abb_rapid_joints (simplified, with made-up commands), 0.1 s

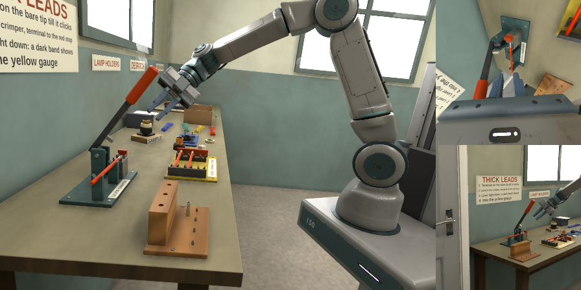R joints 48 21 10 98 52 51 27, 586 -252 192, 66 30 -68, -75 24 -62, 20. Torso joints 386. Base. Camera 668 483 312, -33 -91 -26, -94 32 10
MoveAbsJ [48.4,21.0,10.4,97.8,51.6,50.7,27.4], v10, fine, tool0;
g_MoveTo 19.9;
Set_torso [385.6];
Set_base [0.0,0.0,0.0];

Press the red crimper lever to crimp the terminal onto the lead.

MoveAbsJ [45.3,22.5,6.9,83.6,42.9,59.4,41.2], v600, fine, tool0;
